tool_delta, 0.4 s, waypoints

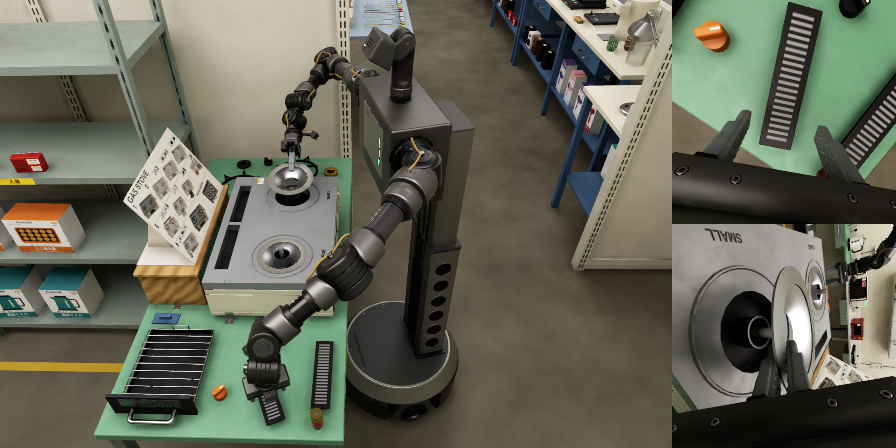R -199 1017 1497, -4 50 -86, -2 -86 -50, 8. L -224 1177 690, -11 96 27, 93 1 37, 74. Base. Camera 2120, -2 65 76, 100 4 0

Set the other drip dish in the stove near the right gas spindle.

R500496503500499500492 L500499500500500500500 B500500500
